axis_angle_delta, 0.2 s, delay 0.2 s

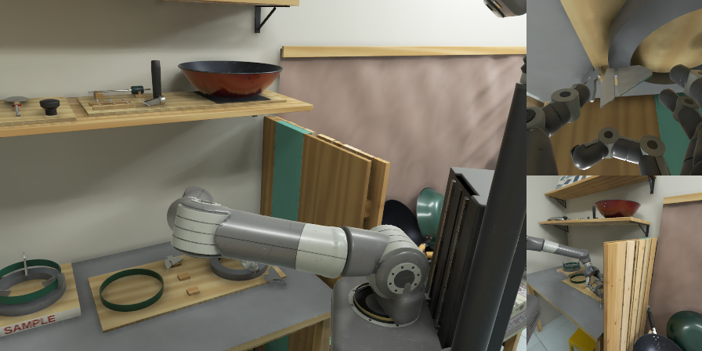R 416 -368 83, -52 -33 -78, 48 -88 5, 82, tips 0 -41 176, 30 71 178, 0 65 178, -30 -25 119. Base. Camera 216 776 809, 14 -93 -35, -99 -16 4

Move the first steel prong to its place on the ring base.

position: -1.0 0.3 1.5; rotation: -0.34 -0.53 -0.77 35.6; gripper: 8.2; thumb: 0.0 -0.1 0.0; index: 0.0 0.0 0.0; ring: 0.0 0.0 0.0
base: 0.0 0.0 0.0
